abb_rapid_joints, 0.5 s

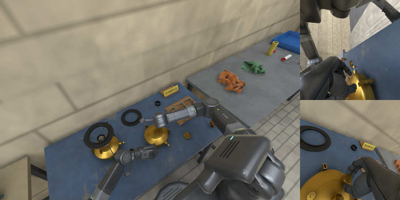R joints 72 24 -84 102 38 -104 106, 488 -94 97, 0 0 -100, 83 -56 0, 23, tips 14 27 124, 23 66 125, 6 64 124, -10 43 56, -22 42 51. L joints 45 49 -63 116 101 -49 -106, 357 35 96, 46 -54 -70, 72 69 -6, 14, tips 15 -27 124, 15 -67 125, 6 -44 75, -10 -41 66, -21 -39 60. Torso joints 360. Base. Camera 39 205 939, 59 -33 -74, -54 -84 -5
T_ROB_R: MoveAbsJ [72.3,24.2,-83.9,102.1,38.1,-103.6,105.9], vmax, fine, tool0;
T_ROB_R: g_MoveTo 23.1;
T_ROB_R: Set_thumb [14.2,27.0,124.3];
T_ROB_R: Set_index [23.4,65.8,125.2];
T_ROB_R: Set_middle [6.1,64.4,124.1];
T_ROB_R: Set_ring [-10.1,43.1,56.1];
T_ROB_R: Set_little [-22.1,41.5,51.0];
T_ROB_L: MoveAbsJ [45.3,48.5,-62.8,116.1,101.5,-49.0,-106.1], vmax, fine, tool0;
T_ROB_L: g_MoveTo 13.6;
T_ROB_L: Set_thumb [14.7,-26.6,124.5];
T_ROB_L: Set_index [15.0,-66.9,125.0];
T_ROB_L: Set_middle [6.2,-43.5,74.6];
T_ROB_L: Set_ring [-9.7,-40.5,65.9];
T_ROB_L: Set_little [-21.5,-39.2,59.7];
Set_torso [359.5];
Set_base [0.0,0.0,0.0];

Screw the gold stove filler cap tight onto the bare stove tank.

T_ROB_R: MoveAbsJ [73.3,20.3,-84.8,97.1,41.5,-109.8,116.1], vmax, fine, tool0;
T_ROB_R: g_MoveTo 8.2;
T_ROB_R: Set_thumb [18.4,34.0,122.3];
T_ROB_R: Set_index [23.4,60.8,124.2];
T_ROB_R: Set_middle [6.1,63.1,123.6];
T_ROB_R: Set_ring [-10.3,42.6,56.4];
T_ROB_R: Set_little [-21.8,41.5,50.9];
T_ROB_L: MoveAbsJ [45.2,48.5,-62.8,115.9,101.5,-49.0,-106.4], vmax, fine, tool0;
T_ROB_L: g_MoveTo 13.8;
T_ROB_L: Set_thumb [14.8,-26.5,124.5];
T_ROB_L: Set_index [14.7,-67.3,125.0];
T_ROB_L: Set_middle [6.1,-43.5,74.6];
T_ROB_L: Set_little [-21.0,-39.5,59.6];
Set_torso [361.2];
Set_base [0.0,-0.1,0.0];
